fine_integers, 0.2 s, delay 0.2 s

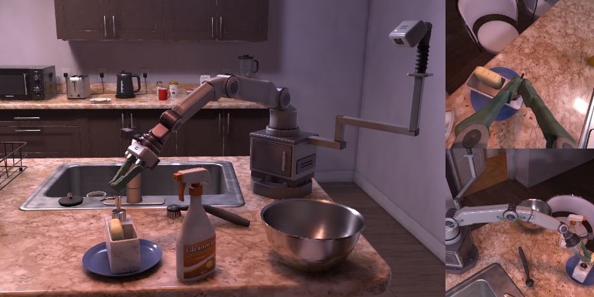R 721 -29 193, 68 -22 -70, -32 -95 -1, 0. Camera 1377 889 574, -74 -63 -25, -65 76 1
72144,-2922,19297,27563,-4577,11621,0

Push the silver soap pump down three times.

72098,-2929,17824,27560,-4571,11615,0
